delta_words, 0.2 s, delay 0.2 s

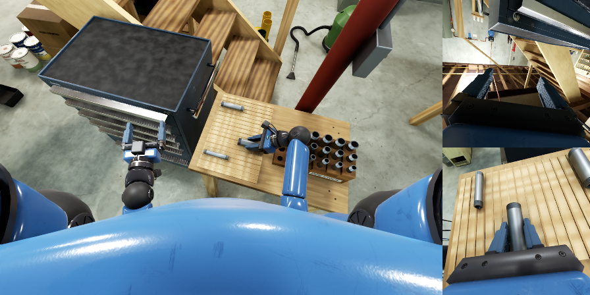R 129 750 355, -68 71 20, 29 0 96, 32. L -244 523 308, -9 5 99, -100 0 -9, 94. Base. Head 0 66. Camera 1601, 0 91 41, 100 0 0

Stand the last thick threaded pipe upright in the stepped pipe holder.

R right 1 up 25 ccw 1 tipright 7 close 11 L right 0 B500500500
